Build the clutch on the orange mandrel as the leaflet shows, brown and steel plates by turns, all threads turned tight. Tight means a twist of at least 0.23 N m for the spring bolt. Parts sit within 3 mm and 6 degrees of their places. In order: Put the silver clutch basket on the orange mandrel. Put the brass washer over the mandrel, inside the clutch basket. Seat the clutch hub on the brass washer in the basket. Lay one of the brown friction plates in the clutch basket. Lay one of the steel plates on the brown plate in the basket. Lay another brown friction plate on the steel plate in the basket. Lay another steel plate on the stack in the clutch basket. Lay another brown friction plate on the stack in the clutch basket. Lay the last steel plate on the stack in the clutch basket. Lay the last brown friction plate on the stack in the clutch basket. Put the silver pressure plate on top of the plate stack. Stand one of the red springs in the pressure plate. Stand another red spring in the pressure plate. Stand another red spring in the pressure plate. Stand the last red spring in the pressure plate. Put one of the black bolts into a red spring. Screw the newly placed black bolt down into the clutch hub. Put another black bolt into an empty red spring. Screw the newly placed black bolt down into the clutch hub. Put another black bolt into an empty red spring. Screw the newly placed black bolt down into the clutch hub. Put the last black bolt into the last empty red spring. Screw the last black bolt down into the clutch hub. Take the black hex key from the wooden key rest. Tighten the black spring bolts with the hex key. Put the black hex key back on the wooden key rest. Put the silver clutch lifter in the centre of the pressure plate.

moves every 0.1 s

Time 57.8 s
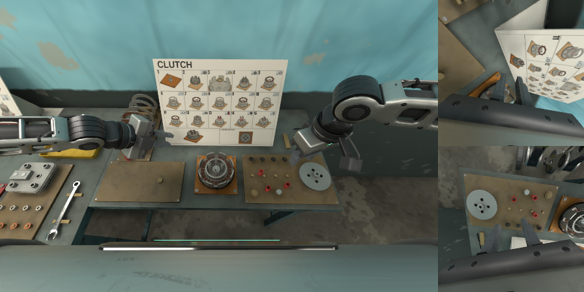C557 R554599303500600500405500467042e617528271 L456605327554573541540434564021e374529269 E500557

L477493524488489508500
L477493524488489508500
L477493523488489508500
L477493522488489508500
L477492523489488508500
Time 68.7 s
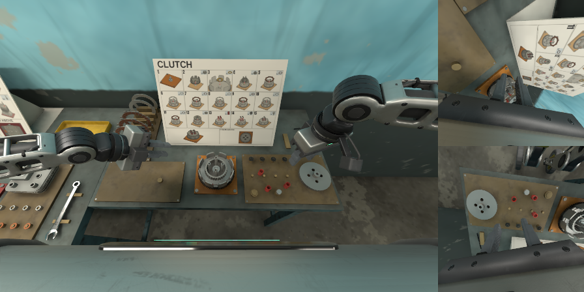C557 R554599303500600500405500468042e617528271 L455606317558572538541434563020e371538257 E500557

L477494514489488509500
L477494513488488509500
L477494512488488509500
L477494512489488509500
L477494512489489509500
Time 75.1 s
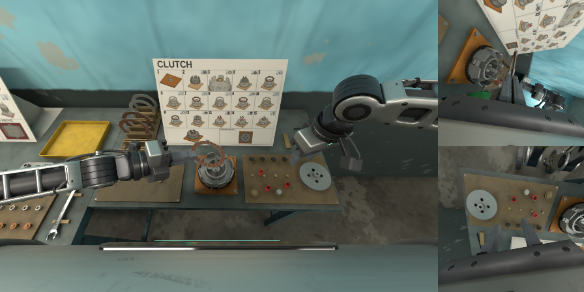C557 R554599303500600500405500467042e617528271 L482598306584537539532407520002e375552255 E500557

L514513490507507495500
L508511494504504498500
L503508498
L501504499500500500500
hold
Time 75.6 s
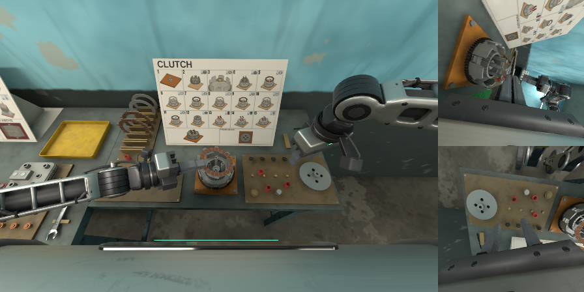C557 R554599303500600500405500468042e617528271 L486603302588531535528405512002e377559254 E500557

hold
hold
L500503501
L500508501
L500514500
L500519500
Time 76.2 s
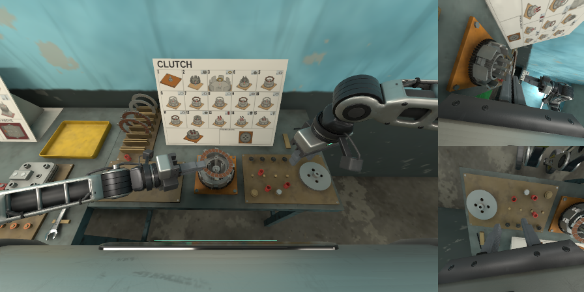C557 R554599303500600500405500467042e617528271 L486607303588531535529405512002e378561254 E500557

L500519500
L499516500
L500510500
L500506500
hold
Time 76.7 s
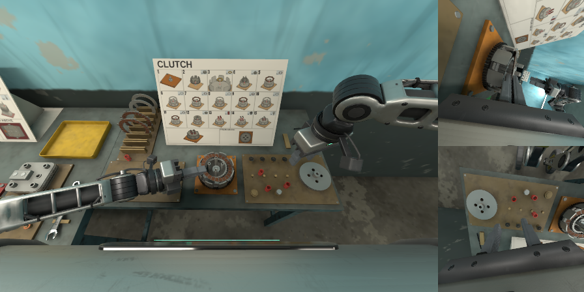C557 R554599303500600500405500467042e617528271 L486614303588531535528405512002e381565253 E500557

hold
hold
L500500500500500499510
L500500501500500499507
hold
hold
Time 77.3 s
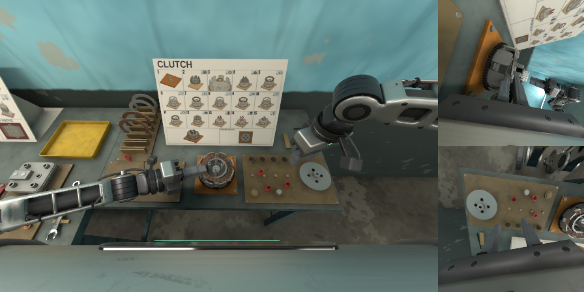C557 R554599303500600500405500467042e617528271 L486614303589530535528405512008e381565253 E500557

L499500499
L497499499
L494497498
L491495496
L487494498499499501500
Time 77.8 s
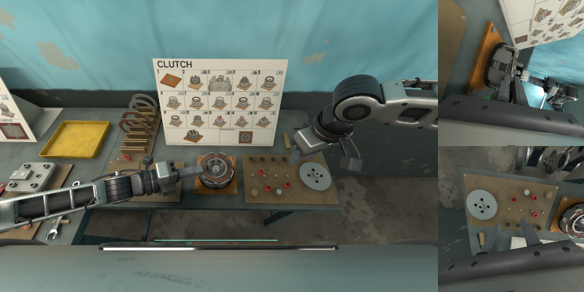C557 R554599303500600500405500467042e617528271 L483613302588530535528405512008e379563252 E500557

L485493503497498502500
L483493511494495504512
L481494518491492506500
L479494524490490508500
L478494526489489508500
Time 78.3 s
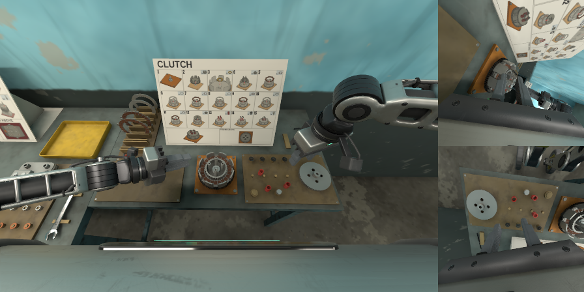C557 R554599303500600500405500468042e617528271 L472609311579545541535411530020e374552255 E500557

L478494526488489508500
L477494527487489508500
L477494528488489509500
L477494528488489509500
L477494527488489508500e504473518
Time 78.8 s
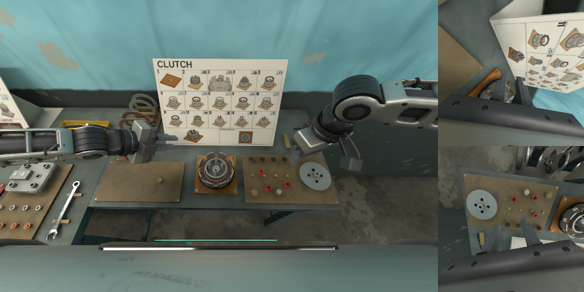C557 R554599303500600500405500468042e617528271 L460606325561566543538427557020e374535267 E500557

L477494528488489508500e506477517
L477495527488489509500
L477495527488489509500
L477495527488489508500
L477494527488489508500
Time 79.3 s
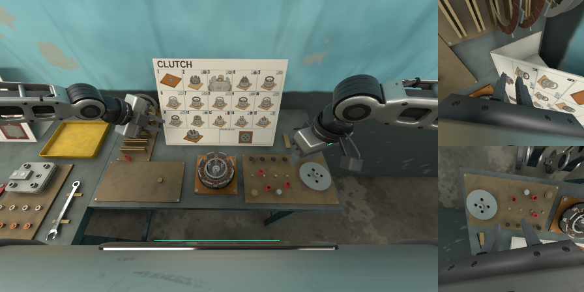C557 R554599303500600500405500467042e617528271 L447603340540584537534449579020e378524276 E500557

L477494526488489508500
L477494526488489509500
L476494526488489509500
L476494526488489508500e520491523
L476493526488489508500
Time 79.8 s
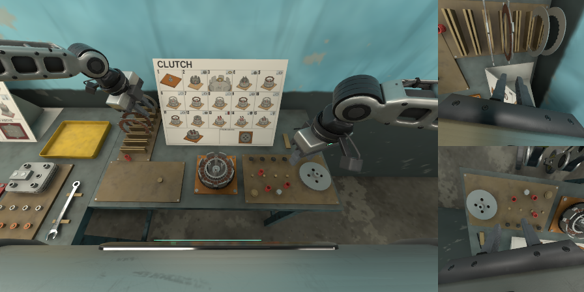C557 R554599303500600500405500468042e617528271 L434600355520595522522474594020e386519286 E500557

L476494526488489509500
L476495526488489509500
L476495526489489509500
L477495524490490508500
L481496521492492506500
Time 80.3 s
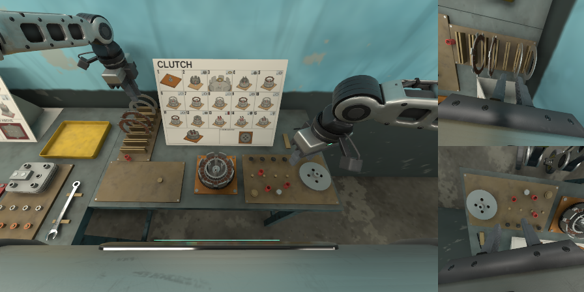C557 R554599303500600500405500468042e617528271 L421597368502600503505497600020e402520299 E500557

L486497516496495504500
L491499510499498502500
L495500505500499501500
hold
hold
hold
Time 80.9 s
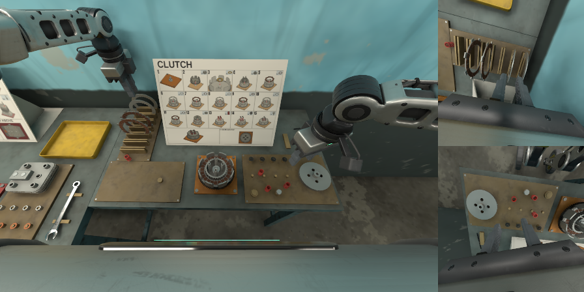C557 R554599303500600500405500467042e617528271 L418597372500600500502500600020e409523303 E500557

hold
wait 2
L500502500
L500506500
L500512500
L500516500
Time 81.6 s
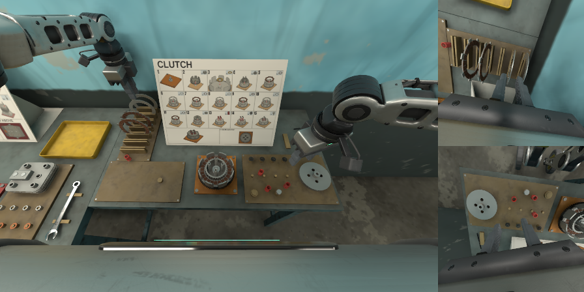C557 R554599303500600500405500467042e617528271 L418600372500600500502500600020e409525303 E500557

L500518499
L499517500
L499512500
L500507500
L500503500
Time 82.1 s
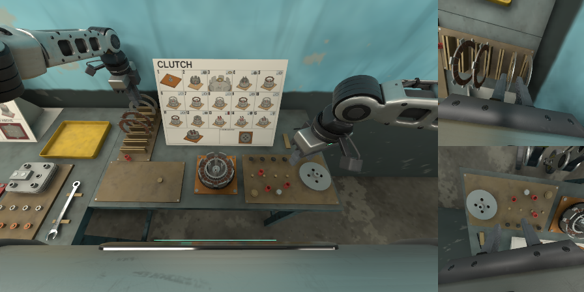C557 R554599303500600500405500468042e617528271 L418607372500600500502500600020e411529304 E500557

hold
L500500500500500500480
hold
hold
hold
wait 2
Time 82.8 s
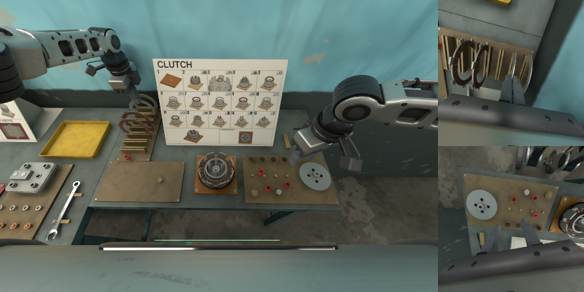C557 R554599303500600500405500468042e617528271 L418607372500600500502500600001e411530304 E500557

L500495500
L500488500e499490501
L500479498501501499500
L501472494502503498500
L501469488505505496500
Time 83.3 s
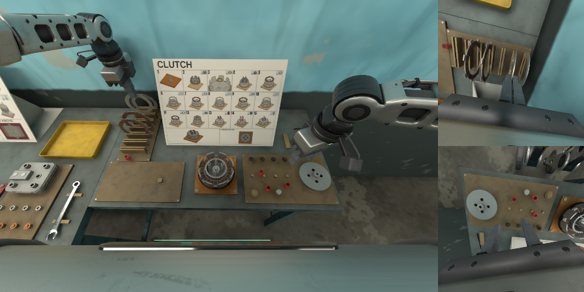C557 R554599303500600500405500467042e617528271 L418597370502600503505497600001e406523302 E500557

L502468482508508493500
L503468478510510492500e458479466
L506471476511511492500e462482463
L511477474511511491500
L516483472510511491500
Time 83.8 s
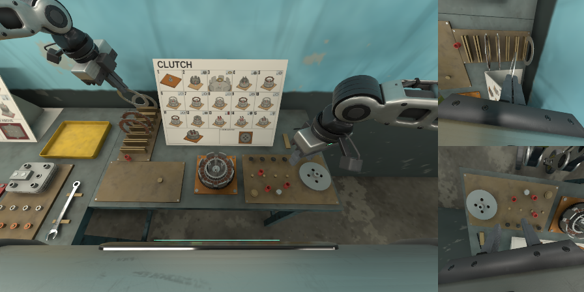C557 R554599303500600500405500467042e617528271 L422582358519596521521475594001e385513283 E500557

L521488470511511491500
L525492469511511491500
L527494469511511491500
L527495469511512492500
L527495469511512492500
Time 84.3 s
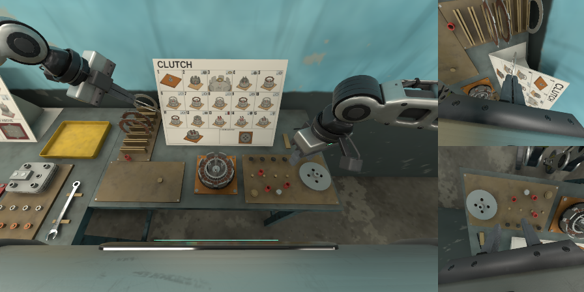C557 R554599303500600500405500468042e617528271 L436578340540585534535451580001e373517265 E500557

L527496469510511491500
L528500471510511491500
L529506474511511491500
L530513478511511491500
L531517480511511491500e501505499
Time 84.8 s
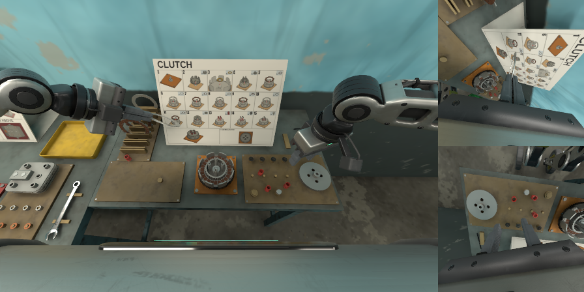C557 R554599303500600500405500468042e617528271 L452581326561569540539430560001e369523255 E500557

L532518481511511491500
L532518481511511492500
L532518480511511492500e504515510
L532518480512511491500
L531518480512511491500
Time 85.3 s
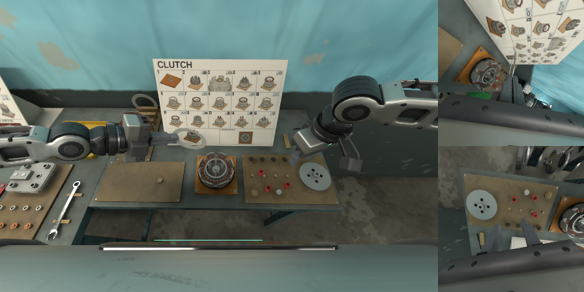C557 R554599303500600500405500467042e617528271 L469591315579548538537413534001e371529261 E500557

L531518480511511492500
L531518479511511492500
L530518480511511492500e516520526
L524517483509509493500
L518515487506506495500
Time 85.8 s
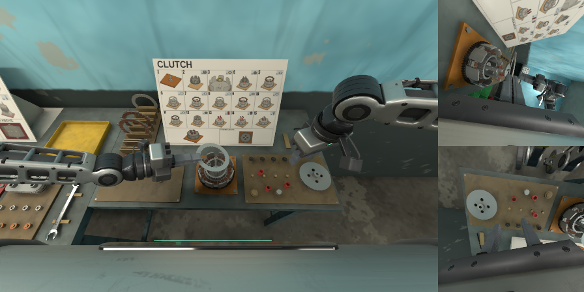C557 R554599303500600500405500467042e617528271 L484601305591530529528404511001e378539274 E500557

L510512492503503497500
L504508497
L500504500500501500500
hold
hold
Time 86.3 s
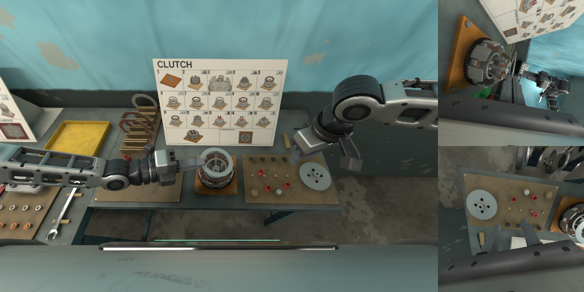C557 R554599303500600500405500468042e617528271 L486604303592527528526404508001e381543276 E500557

hold
L500503500
L500508500
L500514500
L500519500
L500519500
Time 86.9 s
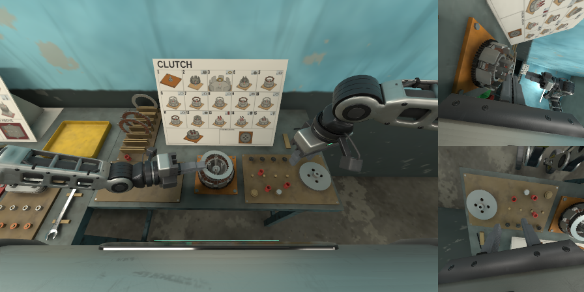C557 R554599303500600500405500468042e617528271 L486609304592528528526404508001e383546278 E500557

L500516500e503513497
L500510500e501510496
L499506500e501504499
Le501501500
hold
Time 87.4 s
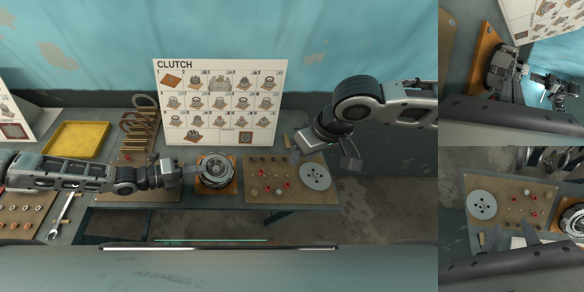C557 R554599303500600500405500467042e617528271 L486615304592528528526404508001e384550277 E500557

hold
hold
L500500500501500500510
L500500500501500500508
hold
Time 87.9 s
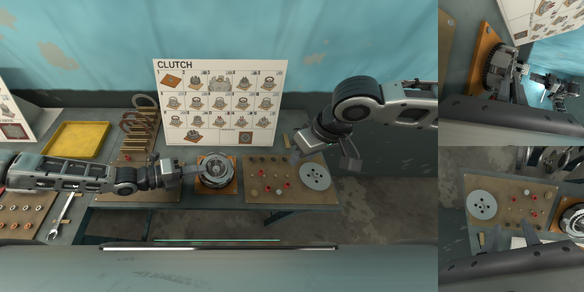C557 R554599303500600500405500468042e617528271 L486615304592527528526404507008e384550277 E500557

hold
L499500500
L497499499
L494497498
L491495497
L488494498499499501500
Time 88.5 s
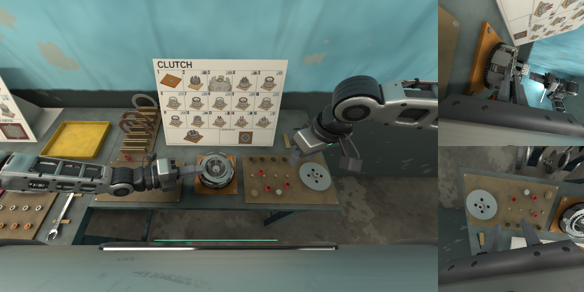C557 R554599303500600500405500467042e617528271 L483614303592527528526404508008e383548276 E500557

L486495501497497502500
L484495506495495503512e488491486
L481495512492492506500
L480495515490490508500
L480494517489490508500
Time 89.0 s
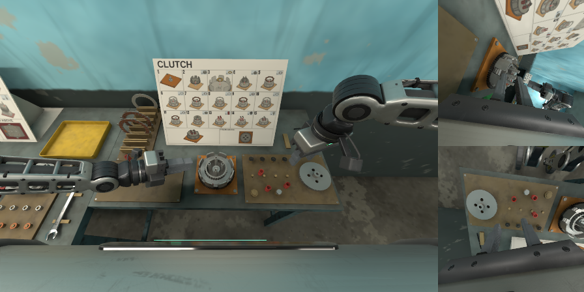C557 R554599303500600500405500467042e617528271 L474611307585539535533408522020e376542268 E500557

L481495516490490507500
L484496512492492506500
L488497508492494505500e494509477
L486496511492493506500e495512477
L480496514491490508500
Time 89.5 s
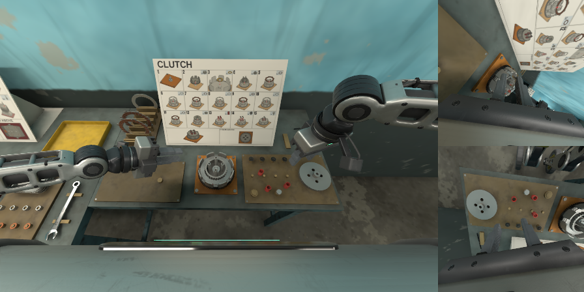C557 R554599303500600500405500467042e617528271 L465608314574556538539419543020e372544257 E500557

L477494518490488508500
L478494518489489508500
L478494517489489508500
L478495516489489508500
L478495515489489509500
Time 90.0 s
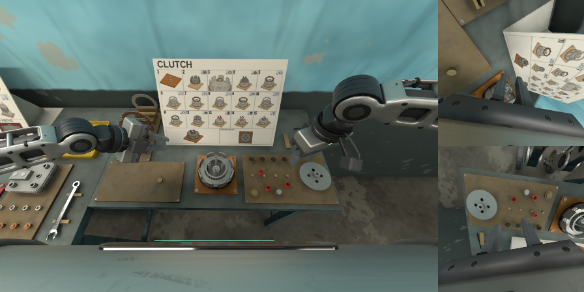C557 R554599303500600500405500468042e617528271 L453605323555574539539436567020e371541257 E500557

L479494515489489509500
L479494515489489508500
L479494515489489508500
L478494515489489509500
L478494514489490509500
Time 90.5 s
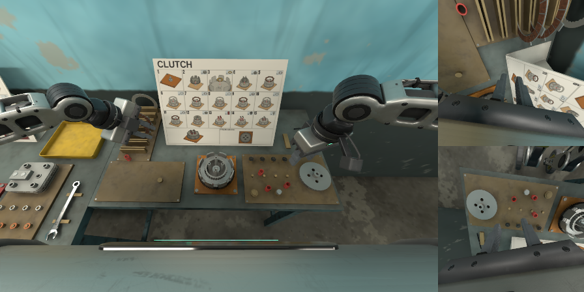C557 R554599303500600500405500468042e617528271 L441602331534589531531458585020e373540263 E500557

L478494514489489508500
L479493514489489508500
L479493514489489509500
L478493513489489509500
L478493513489489508500
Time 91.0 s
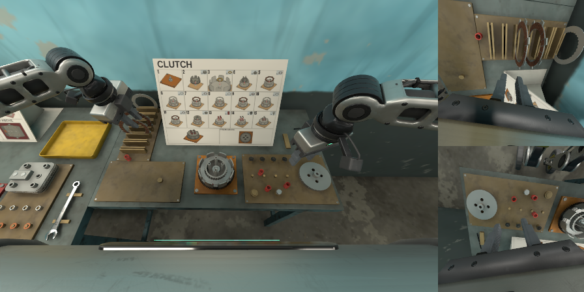C557 R554599303500600500405500467042e617528271 L429598339514598516517482597020e378539273 E500557

L479493513489490508500
L480493513490491508500
L483494511492492506500
L487496509495495504500
L491498506498498502500
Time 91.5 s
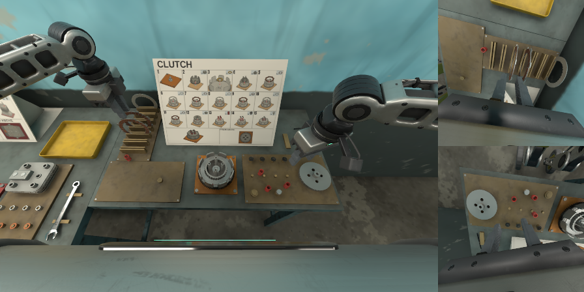C557 R554599303500600500405500467042e617528271 L419595345501600500502500600020e384538282 E500557

L495499503
L498500501
hold
hold
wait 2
L500503500
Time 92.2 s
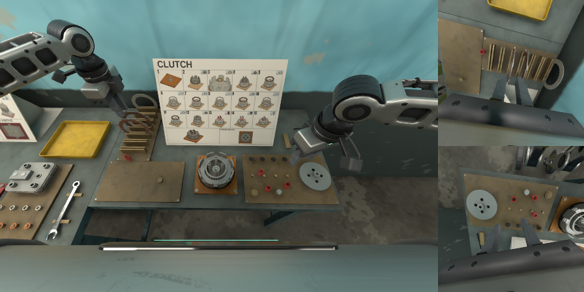C557 R554599303500600500405500467042e617528271 L418595346500600500502500600020e384538282 E500557

L500506500
L500512500
L500516501
L500518500
L500517500
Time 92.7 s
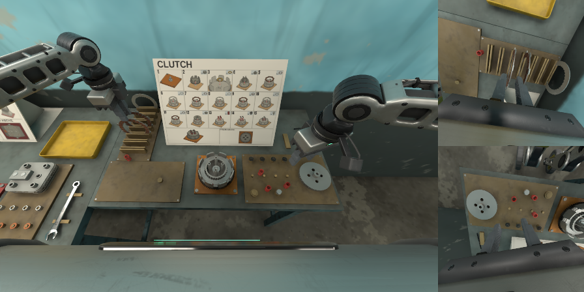C557 R554599303500600500405500468042e617528271 L418602346500600500502500600020e385541282 E500557

L500512500
L500507500
L500503500
hold
hold
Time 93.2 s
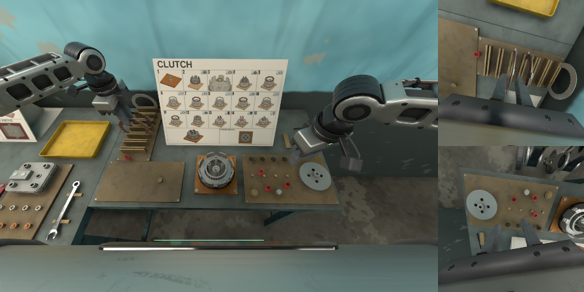C557 R554599303500600500405500468042e617528271 L418605346500600500502500600020e385542282 E500557

L500500500500500500480
hold
hold
hold
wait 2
L500495500e499494501
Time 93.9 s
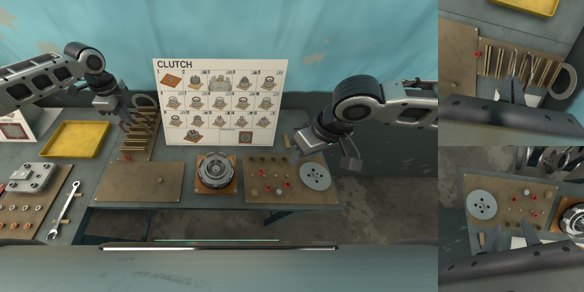C557 R554599303500600500405500467042e617528271 L418605346500600500502500600002e385542282 E500557

L501489500
L502481499501501500500
L505478497503502498500
L511481493505505496500
L517487489508507494500
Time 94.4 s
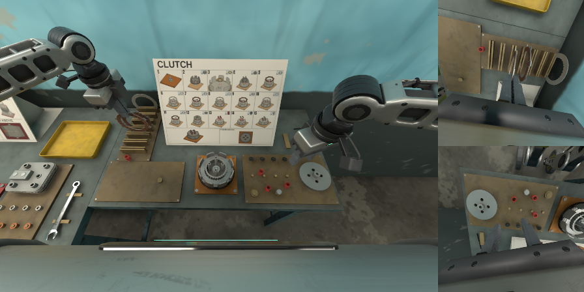C557 R554599303500600500405500468042e617528271 L421596344504600506507493600002e382538280 E500557

L522494486510509493500
L525498484511510492500
L527499484512510491500
L527500484512511492500
L527500484511511492500
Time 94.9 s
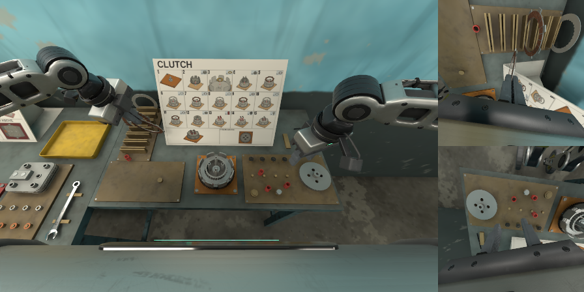C557 R554599303500600500405500467042e617528271 L436595335522594525523470592002e376538269 E500557

L526500484511510492500
L526500484512510491500
L527499483512510491500
L527499483511510492500
L526500484511511492500
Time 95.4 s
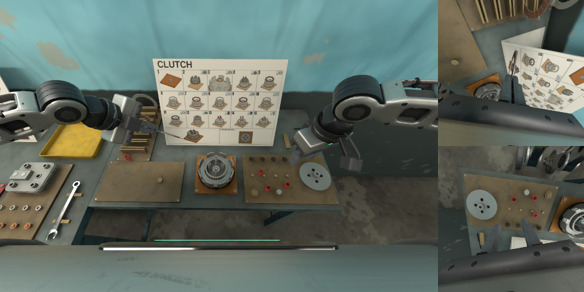C557 R554599303500600500405500468042e617528271 L450594326542582539533446578002e372539260 E500557

L525502486512511492500
L525503486512510492500
L525503486511510492500
L524503487511510492500
L524504487512510492500
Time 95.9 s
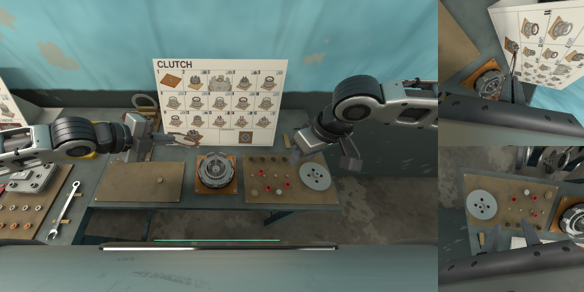C557 R554599303500600500405500468042e617528271 L464596319562565545537426556002e371542256 E500557

L524504486512511492500
L524503486512511491500
L524503487512510491500
L524504486511510492500
L523504485511510492500
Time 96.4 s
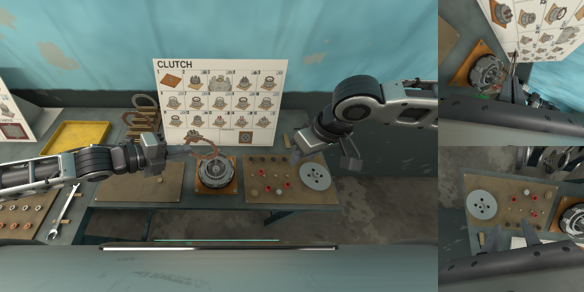C557 R554599303500600500405500468042e617528271 L477598311580543542532410530002e373549255 E500557

L521505484512510492500
L519506483511510493500
L515508485509508494500
L511510489506506495500
L506509494504503497500
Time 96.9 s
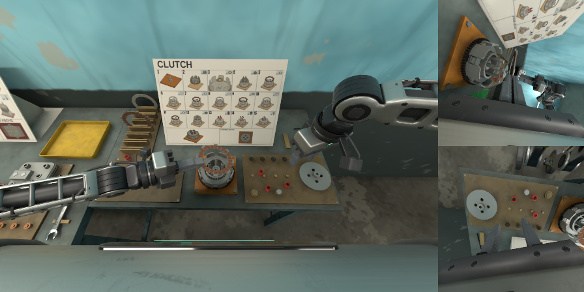C557 R554599303500600500405500467042e617528271 L486602303590526536524404510002e377558254 E500557

L502506498
L500503500
L500501500
hold
hold
L500504500
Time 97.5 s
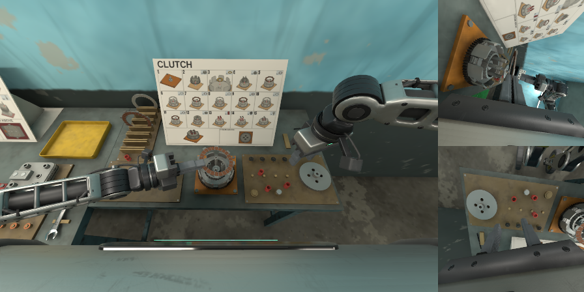C557 R554599303500600500405500467042e617528271 L486603303590526536524403509002e378560254 E500557

L500508500
L500514500500501500500
L500519500
L500519501
L500516500
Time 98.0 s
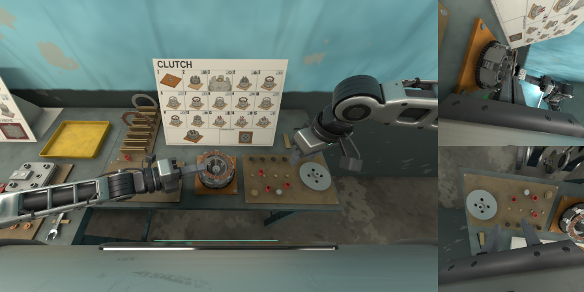C557 R554599303500600500405500467042e617528271 L486611303590526535524403509002e380563255 E500557

L500510499
L500506500
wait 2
L500500500
hold
L500500500500500500510
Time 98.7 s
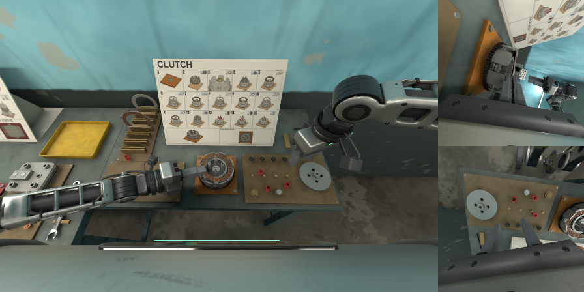C557 R554599303500600500405500467042e617528271 L486614303590526535524403509002e381564255 E500557

L500500500500500500507
hold
hold
hold
L498499499
L496498498
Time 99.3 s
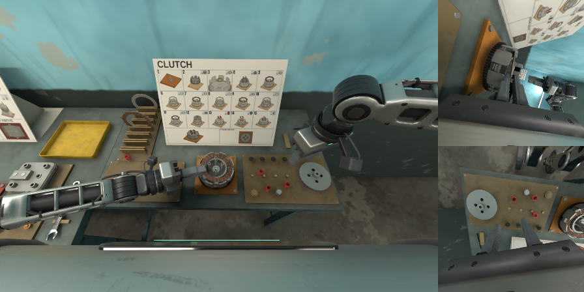C557 R554599303500600500405500467042e617528271 L486614303590526535524403509008e381564254 E500557

L492496497
L489495497500499500500
L486494502498498501500
L482494509496496502512
L478493518493492504500
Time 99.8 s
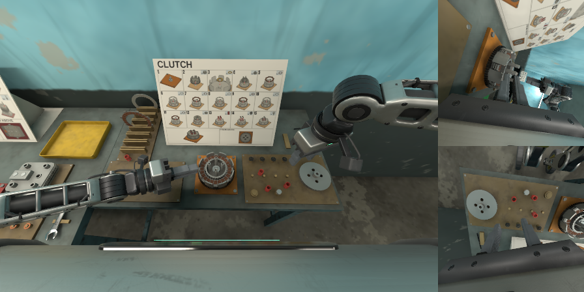C557 R554599303500600500405500467042e617528271 L479612304588529537526404513014e377558252 E500557

L475493526491489506500
L474493531490488507500
L473493532490487508500
L472493532489487508500
L473493532489487507500
